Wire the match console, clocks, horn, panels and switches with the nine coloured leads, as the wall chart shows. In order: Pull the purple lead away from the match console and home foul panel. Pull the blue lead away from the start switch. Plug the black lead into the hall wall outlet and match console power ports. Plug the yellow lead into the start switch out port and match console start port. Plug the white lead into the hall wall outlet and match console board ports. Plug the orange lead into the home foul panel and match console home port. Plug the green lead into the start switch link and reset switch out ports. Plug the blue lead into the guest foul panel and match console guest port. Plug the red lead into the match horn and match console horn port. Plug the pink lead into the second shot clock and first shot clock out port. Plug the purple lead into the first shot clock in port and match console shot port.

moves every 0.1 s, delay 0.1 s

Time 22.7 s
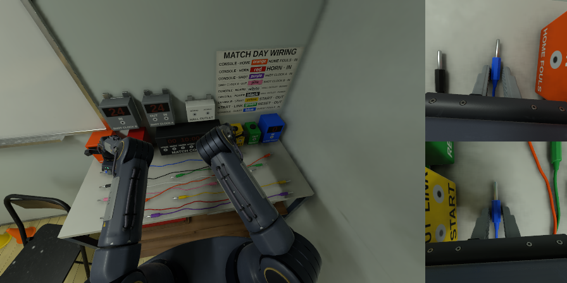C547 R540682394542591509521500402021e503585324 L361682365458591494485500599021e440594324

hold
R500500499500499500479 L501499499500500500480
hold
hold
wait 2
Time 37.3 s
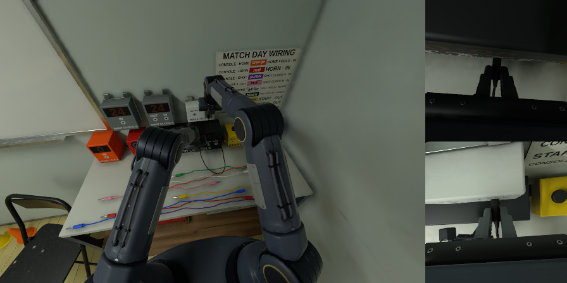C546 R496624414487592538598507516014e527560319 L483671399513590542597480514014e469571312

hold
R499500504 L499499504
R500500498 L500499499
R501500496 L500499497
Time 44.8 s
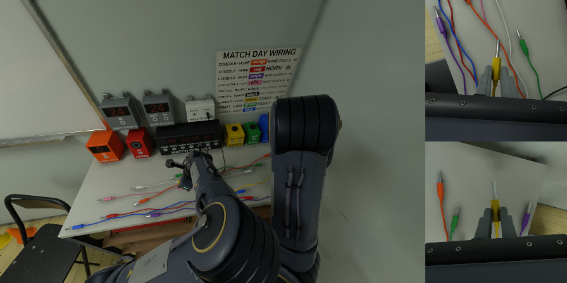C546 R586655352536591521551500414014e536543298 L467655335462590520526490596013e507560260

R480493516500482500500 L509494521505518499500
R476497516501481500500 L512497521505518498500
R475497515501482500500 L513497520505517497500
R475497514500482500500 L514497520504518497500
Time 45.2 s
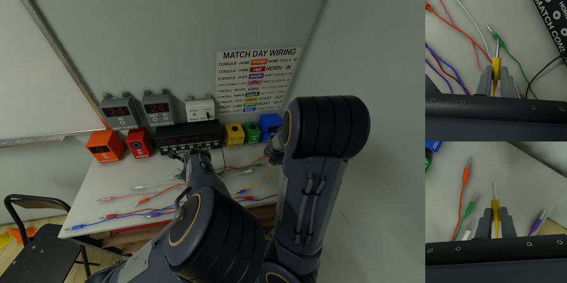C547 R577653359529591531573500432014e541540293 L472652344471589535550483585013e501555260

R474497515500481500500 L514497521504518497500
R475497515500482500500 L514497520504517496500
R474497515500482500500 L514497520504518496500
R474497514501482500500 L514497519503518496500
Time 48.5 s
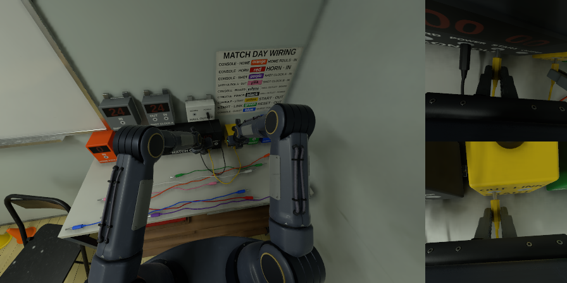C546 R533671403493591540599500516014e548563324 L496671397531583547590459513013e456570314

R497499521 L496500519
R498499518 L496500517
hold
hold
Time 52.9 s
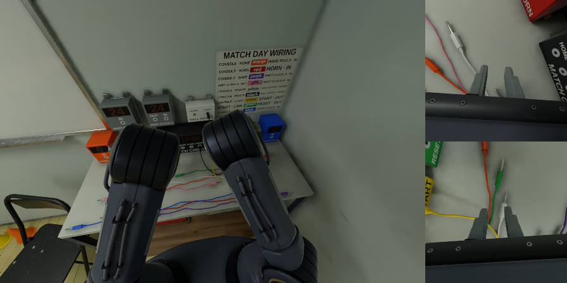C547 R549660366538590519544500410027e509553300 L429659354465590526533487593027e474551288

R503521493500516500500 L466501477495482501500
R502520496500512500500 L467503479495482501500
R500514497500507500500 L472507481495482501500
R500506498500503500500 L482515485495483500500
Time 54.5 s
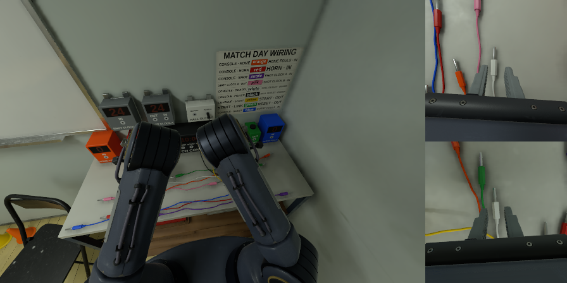C547 R550669363542590510523500403027e506560306 L411666342458591498492499600027e472559299

Re522492506
Re522492506
Re516495505
hold
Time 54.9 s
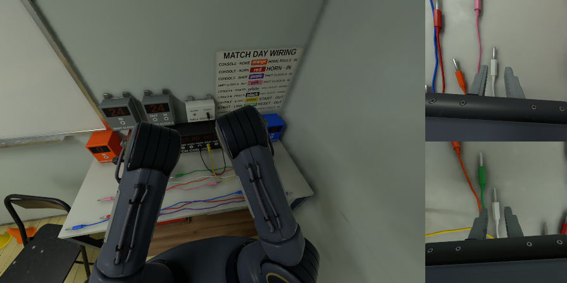C547 R550670363542590510523500403027e515556308 L410666342458591498492499600027e471559299

hold
hold
Le494498500
Le485494498
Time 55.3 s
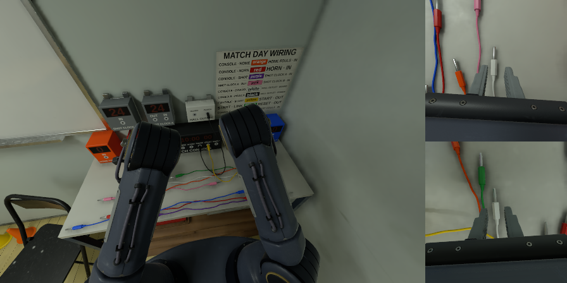C547 R550670363542590510523500403027e517555309 L411666342458591498492499600027e471559299

Le480492498
Le478491498
Le478492498
Le483495498
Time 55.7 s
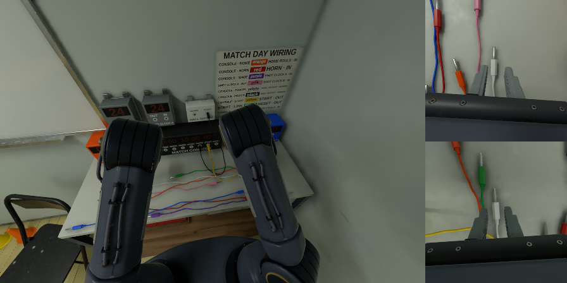C547 R550669363542590510523500403027e517555308 L411666342458591498492499600027e464555298

hold
hold
R500500499500500500495 L501501499500500500494
R500505499 L501507498500498500500
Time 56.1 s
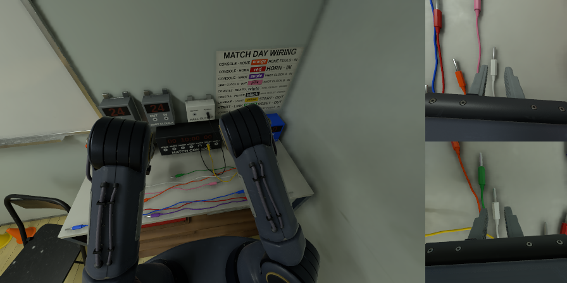C547 R550669363542590510523500403027e517555308 L411665342458591498492499600027e460553297

R500510499 L500514498499496500500
R500516500 L500522499499496500500
R499520500501501501500 L500526498500497500500
R500519499 L501524498500498500500
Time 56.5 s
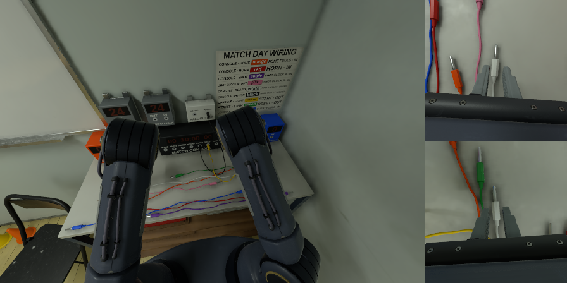C547 R550675363542590510523500403022e516558311 L411673342458591495487500599021e461558302

R500515499500500500500 L500520498
R500510499 L500513499
R500507499 L500509499
hold
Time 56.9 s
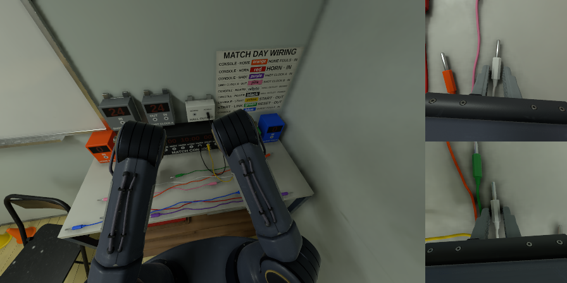C547 R550681363541591510523500403022e514563315 L411681341458591494485500599021e462564307

hold
R500500499
hold
hold
R500501499
hold
hold
R500501499500500500478 L501500500500500500479
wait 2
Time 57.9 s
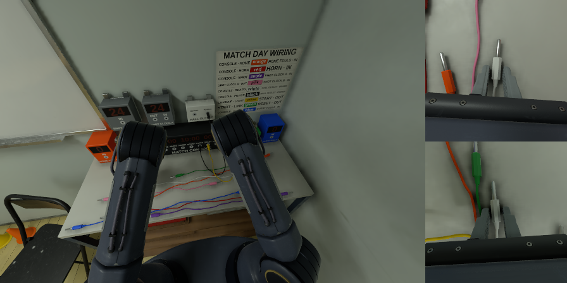C547 R550682364542590510523500403022e513564315 L411682342458591494485500599021e462565308

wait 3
L500500499
hold
hold
R499495499500498501500 L501493500501503500500
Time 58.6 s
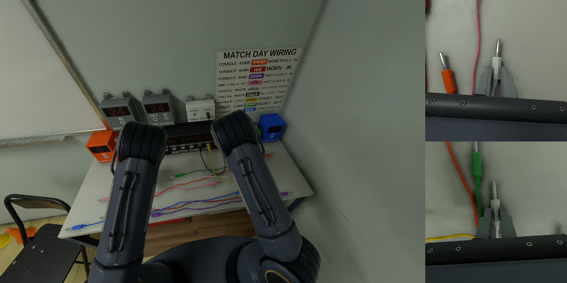C547 R550682364542590510522500403013e513564315 L411682342458591494485500599014e462565308

R498488499500495501500 L503484501501506500500
R497477499501492500500 L504470501502510500500
R497469500501489500500 L503459501503514500500
R496463500501487500500 L503453501503517500500
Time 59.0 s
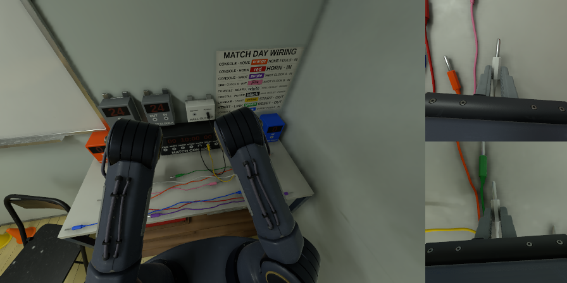C547 R548675363540591514532501405013e515559311 L412672342458591501497498600014e462559302

R497462500501487500500 L504454502503517500500
R498462499500486500500 L506461504503517500500e484473465
R498465498500485500500 L509471505503518500500
R494469496501485500500 L516481508503518500500
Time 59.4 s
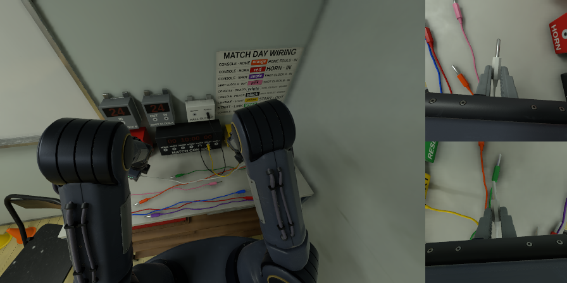C547 R547659364536591523551502414013e522548300 L414655344461591516524493597014e456545286

R489474493501485500500e521484476 L522490510503517499500
R482479490500485500500 L526494511503518499500
R476483487500485501500 L527495510503518498500
R473485488501486501500 L528495511503518498500
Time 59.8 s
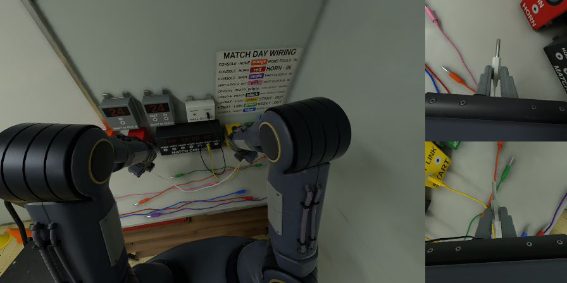C547 R541648361529591531569502428013e531540289 L424650349468590530549488586014e453541278

R472485490501486500500 L528495511503517498500
R472486495500485500500 L529496510502517498500
R472486500500485501500 L529495509502518497500
R469485505500485501500 L530495510503518497500
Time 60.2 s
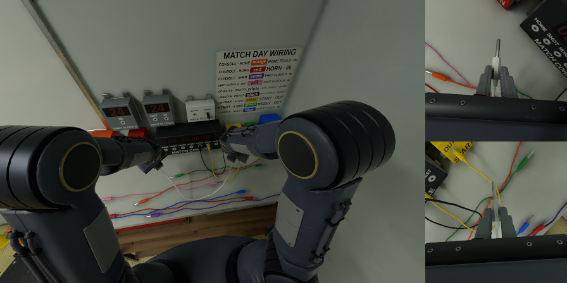C547 R529642358521590537584503445013e536536281 L437648354480589540570484570014e450539276

R468485508500485501500 L529495510502518497500
R468485512500485501500 L529495510502518497500
R467485515501485501500 L530494509502518497500
R467485517501485501500 L530494509502518497500
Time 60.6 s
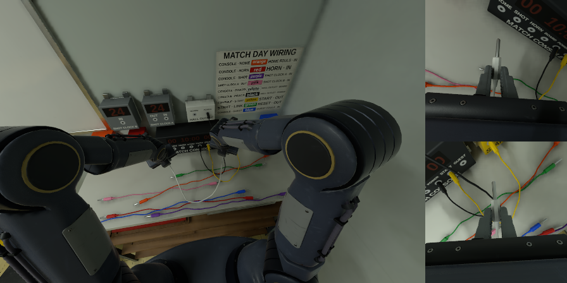C547 R515635363511591541594504466013e538536281 L450646358496589546585479548014e443539276

R468485518500485501500 L530495509501518497500
R469486520500486501500 L529497509501516497500
R470487522500487501500 L528500511501515497500
R471488525500487501500 L524509516501512498500
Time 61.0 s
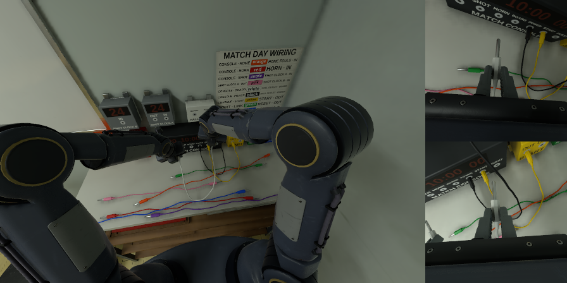C547 R500629372500591542599505488013e537538287 L463645363512588547594474524014e437541279

R471488528501487501500 L521518521500507498500
R473489530501489501500 L518527526500503499500
R475490529500490501500 L515531527
R479493527500492501500 L509530524
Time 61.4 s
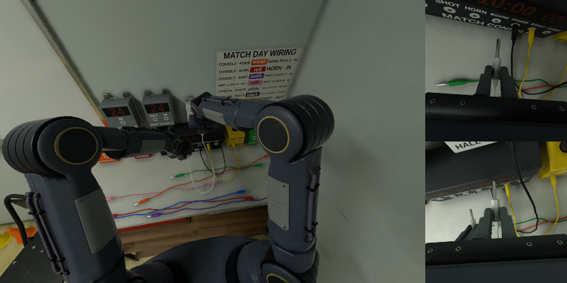C547 R488625384492591542600506505013e533543297 L472654373518587545595472515014e437548291

R483495525501493501500 L504528519
R488498522 L501526513
R493500519500498500500 L499523510
R496501514 L498517507
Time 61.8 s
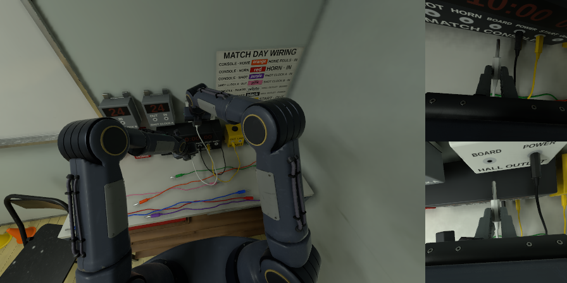C547 R481623395488591541599507514013e529549306 L473667381518587545595472515014e442558303

R498501509 L499510505
R499500503501500500500 L500504501
hold
hold
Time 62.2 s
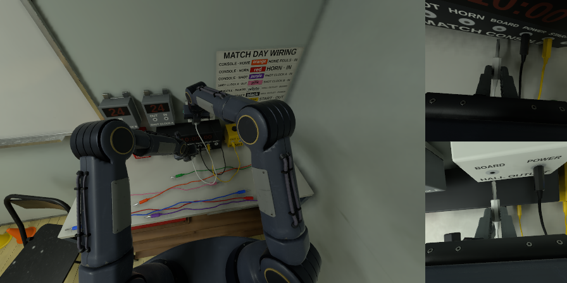C547 R480624399487590541599507515013e527553309 L473671383518587546595472515014e442562307

R501499499
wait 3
R501498499
hold
hold
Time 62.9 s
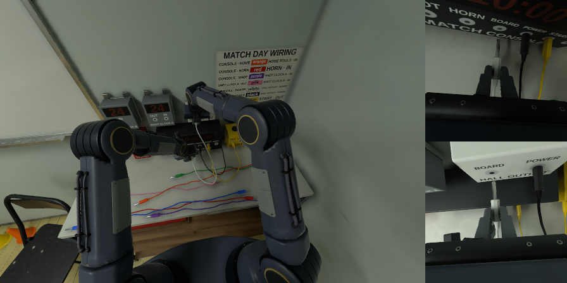C547 R481624399488590541599507515013e528552309 L473671383518587546595472515014e442562307

hold
R499500501 L500499502
R499500503 L500500504
R499500505 L499500506
R499500507 L499500508
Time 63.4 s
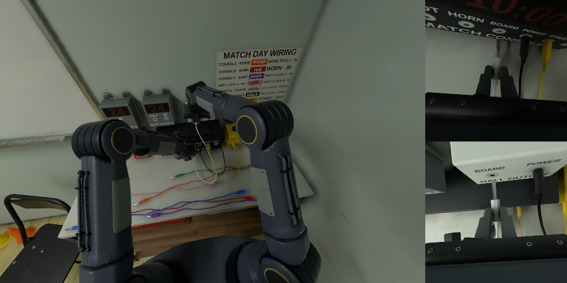C547 R480624400488590541599507515013e527553310 L473671384518587545595472515014e442563307

R498499509 L499499509
R498499510501499500500 L498499510
R498499512 L498499512
R498500513 L498500514
